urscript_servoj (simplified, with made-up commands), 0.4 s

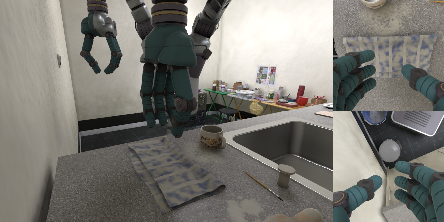R joints -6 22 -2 122 -30 41 -83, 552 -198 253, 1 0 -100, -35 94 0, 28, tips 0 -29 232, 37 27 234, 0 27 234, -37 27 234. L joints 19 61 31 70 -54 65 -110, 838 226 130, 0 0 -100, 73 69 0, 59, tips 0 45 232, 37 -43 235, 0 -43 234, -37 -43 234. Torso joints 267. Camera 1263 364 288, -91 -31 -28, -32 95 0
right: servoj([-0.1029, 0.3796, -0.0423, 2.1264, -0.5203, 0.7169, -1.4518])
right: rq_move(220)
right: set_thumb([0.000, -0.029, 0.232])
right: set_index([0.037, 0.027, 0.234])
right: set_middle([0.000, 0.027, 0.234])
right: set_ring([-0.037, 0.027, 0.234])
left: servoj([0.3301, 1.0626, 0.5440, 1.2251, -0.9447, 1.1298, -1.9125])
left: rq_move(180)
left: set_thumb([0.000, 0.045, 0.232])
left: set_index([0.037, -0.043, 0.235])
left: set_middle([0.000, -0.043, 0.234])
left: set_ring([-0.037, -0.043, 0.234])
set_torso([0.267])

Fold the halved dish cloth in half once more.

right: servoj([-0.1026, 0.3808, -0.0423, 2.1249, -0.5200, 0.7175, -1.4525])
right: set_thumb([0.000, -0.030, 0.232])
right: set_middle([0.000, 0.028, 0.235])
right: set_ring([-0.037, 0.027, 0.235])
left: servoj([0.3232, 1.1116, 0.5227, 1.1933, -0.9531, 1.0990, -1.8933])
left: set_index([0.037, -0.042, 0.234])
left: set_middle([0.000, -0.043, 0.235])
left: set_ring([-0.037, -0.042, 0.234])
